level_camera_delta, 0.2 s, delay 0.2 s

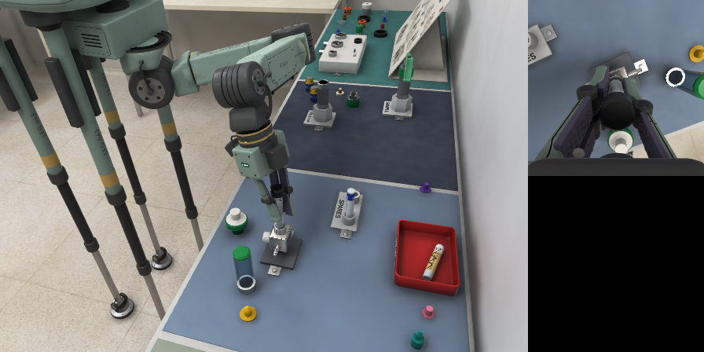R -8 531 564, 21 96 -18, -65 0 -76, 15. Camera 654, -4 62 78, 100 7 0

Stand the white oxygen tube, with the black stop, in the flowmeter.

R500511500500500500494
